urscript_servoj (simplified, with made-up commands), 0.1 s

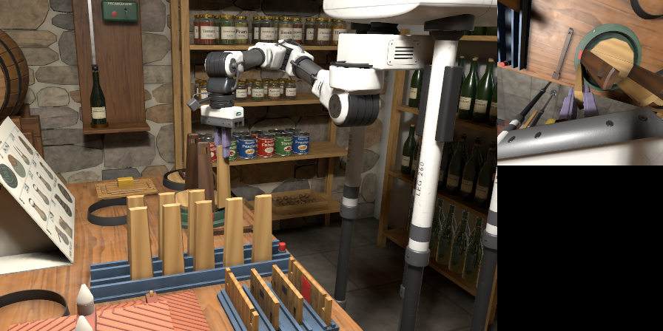R joints 91 106 -80 133 -70 86 13, 552 -117 195, -1 3 -100, 50 -87 -4, 12. Torso joints 665. Base. Camera 893 978 502, -34 -90 -29, -94 35 2
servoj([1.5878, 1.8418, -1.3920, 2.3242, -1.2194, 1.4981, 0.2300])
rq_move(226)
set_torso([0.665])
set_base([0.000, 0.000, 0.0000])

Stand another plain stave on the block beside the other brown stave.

servoj([1.5881, 1.8405, -1.3944, 2.3090, -1.2205, 1.5029, 0.2133])
rq_move(254)
